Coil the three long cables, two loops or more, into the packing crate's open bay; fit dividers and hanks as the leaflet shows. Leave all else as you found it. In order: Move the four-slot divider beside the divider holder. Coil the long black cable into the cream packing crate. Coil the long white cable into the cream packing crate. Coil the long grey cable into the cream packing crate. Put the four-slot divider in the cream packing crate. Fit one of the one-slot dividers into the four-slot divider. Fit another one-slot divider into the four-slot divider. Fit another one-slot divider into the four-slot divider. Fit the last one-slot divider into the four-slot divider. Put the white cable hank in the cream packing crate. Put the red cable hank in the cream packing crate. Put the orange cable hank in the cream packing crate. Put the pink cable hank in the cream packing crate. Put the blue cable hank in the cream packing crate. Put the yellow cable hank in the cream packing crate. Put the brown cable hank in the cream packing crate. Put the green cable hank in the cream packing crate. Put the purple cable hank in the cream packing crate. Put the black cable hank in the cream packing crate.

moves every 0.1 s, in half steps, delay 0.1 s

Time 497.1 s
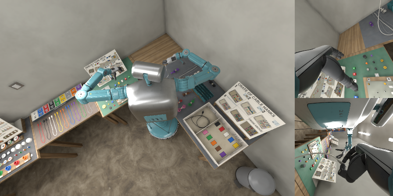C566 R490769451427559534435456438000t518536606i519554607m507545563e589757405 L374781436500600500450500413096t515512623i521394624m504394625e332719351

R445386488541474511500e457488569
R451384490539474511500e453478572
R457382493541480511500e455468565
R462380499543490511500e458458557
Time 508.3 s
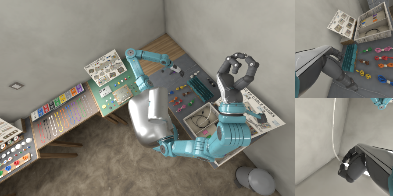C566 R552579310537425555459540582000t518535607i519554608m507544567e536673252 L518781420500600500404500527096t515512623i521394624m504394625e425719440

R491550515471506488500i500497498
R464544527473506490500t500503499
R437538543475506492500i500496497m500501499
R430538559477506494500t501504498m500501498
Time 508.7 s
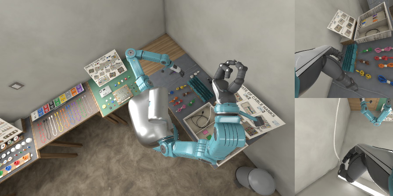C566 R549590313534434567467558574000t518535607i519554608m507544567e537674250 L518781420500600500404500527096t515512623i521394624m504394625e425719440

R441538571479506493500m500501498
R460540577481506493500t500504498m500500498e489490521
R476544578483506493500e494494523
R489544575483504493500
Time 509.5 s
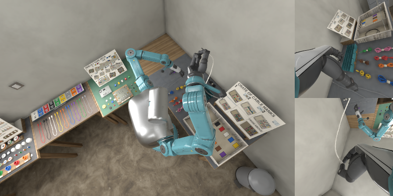C566 R536608344535450580479578558000t519535607i519554607m507544564e536672260 L518781420500600500404500527096t515512623i521394624m504394625e425719440

R534550548488502495500
R539552541490502497500
R543554537490502499500
R548554529490500501500e526522504
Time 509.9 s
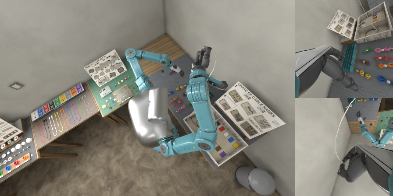C566 R542619355534456583483584552000t518535607i519554607m507544564e540676265 L518781420500600500404500527096t515512623i521394624m504394625e425719440

R550552522490500503500
R553552514492500503500
R557554510492500505500
R560554502490498507500
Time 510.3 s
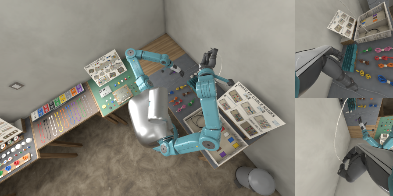C566 R553631360535462585482587546000t518535607i519554607m507544564e546681266 L518781420500600500404500527096t515512623i521394624m504394625e425719440

R564552493491498509500
R563552483491498511500
R564552473491498513500
R563552461491498517500
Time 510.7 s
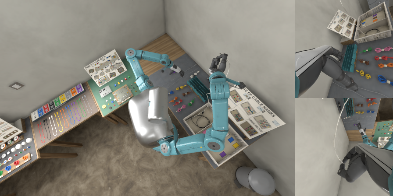C566 R566643359536470588476588540000t518535607i519554607m507544564e553689264 L518781420500600500404500527096t515512623i521394624m504394625e425719440

R561554453489498519500e522532466
R554556444489498519500e519530458
R547556436488498521500
R539556429488498523500
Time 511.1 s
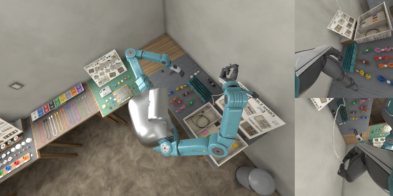C566 R578653351538479590466587534000t518535607i519554607m507544564e558696257 L518781420500600500404500527096t515512623i521394624m504394625e425719439

R531558426488500527500m500501499
R518558422486500529500t499505498i501495498
R508556421484502529500
R496554424484504529500m500500499e498522444
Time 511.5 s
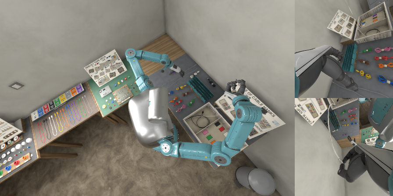C566 R586668334540496592448581526000t518535607i519554607m507545563e561704247 L518781420500600500404500527096t515512623i521394624m504394625e425719439

R485554429484506531500i501495497
R473552434484508533500
R464552443483510535500
R456548453483512537500
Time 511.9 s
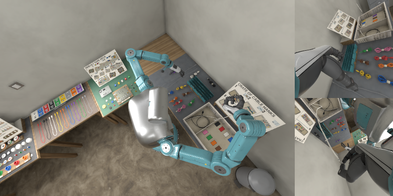C566 R583680318542516589431570520000t518536607i519554608m507545563e561709235 L518781420500600500404500527096t515512623i521394624m504394625e425719439

R449546464481514538500
R444544472481518538500e488506467
R441544482481522540500e486502469
R435544491483524539500e488502475
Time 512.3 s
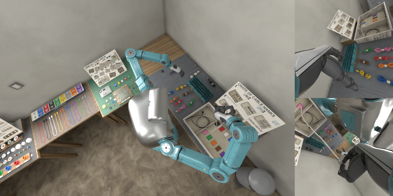C566 R575690310544536582419554520000t518536607i519554608m507545563e559712227 L518781420500600500404500527096t515512623i521394624m504394625e425719440

R432544501483526539500e491500483
R431544513483528539500e493496490
R428544525483530539500e496490498
R429544541485532537500
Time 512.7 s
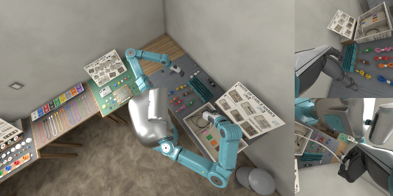C566 R559702308545561565411531533000t517536607i519554608m507545563e556712223 L518781420500600500404500527096t515512623i521394624m504394625e425719439

R432546555485534537500
R441548571487536537500
R451544576490536533500e509474543
R472528550495522520500
